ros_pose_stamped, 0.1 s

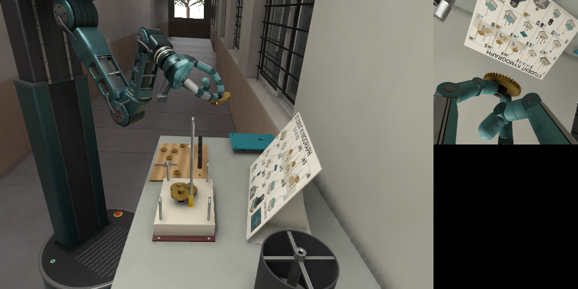R 598 26 376, 77 39 -50, -40 91 9, 21, tips 0 -22 144, -19 -11 99, -12 7 152. Base. Camera 954 -629 586, -42 80 -44, 87 49 6
pose: {position: {x: 0.5982, y: 0.0261, z: 0.3760}, orientation: {x: -0.155, y: 0.852, z: 0.143, w: 0.480}}
gripper: {position: 0.0215}
thumb: {thumb_x: 0.0000, thumb_y: -0.0217, thumb_z: 0.1442}
index: {index_x: -0.0186, index_y: -0.0108, index_z: 0.0993}
middle: {middle_x: -0.0120, middle_y: 0.0069, middle_z: 0.1525}
base: {forward: 0.0000, left: 0.0000, turn_left: 0.000}

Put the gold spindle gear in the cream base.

pose: {position: {x: 0.5894, y: -0.0127, z: 0.3815}, orientation: {x: -0.263, y: 0.857, z: 0.135, w: 0.423}}
gripper: {position: 0.0070}
thumb: {thumb_x: 0.0000, thumb_y: -0.0126, thumb_z: 0.1392}
index: {index_x: -0.0186, index_y: -0.0103, index_z: 0.0995}
middle: {middle_x: 0.0011, middle_y: 0.0000, middle_z: 0.1450}
base: {forward: 0.0001, left: 0.0000, turn_left: 0.000}
